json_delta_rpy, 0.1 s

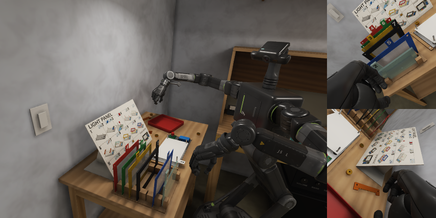R 510 -413 186, 17 -9 -98, 57 82 2, 25, tips 17 18 106, 16 73 108, 6 43 75, -10 40 66, -22 39 60. L 429 312 196, 0 1 -100, -88 48 1, 13, tips 15 -32 125, 21 -61 125, 4 -60 125, -12 -61 122, -27 -64 109. Base. Camera 682 832 656, -16 -91 -37, -99 15 6

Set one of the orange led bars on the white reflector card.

{"right": {"position": {"x": 13.2, "y": 4.2, "z": -18.6}, "rotation": {"roll": -1.0, "pitch": -1.3, "yaw": 2.5}, "grip": 0.22, "ring": {"ring_x": 0.1, "ring_y": 0.9, "ring_z": -0.3}, "little": {"little_x": 0.7, "little_y": 1.0, "little_z": -1.0}}}
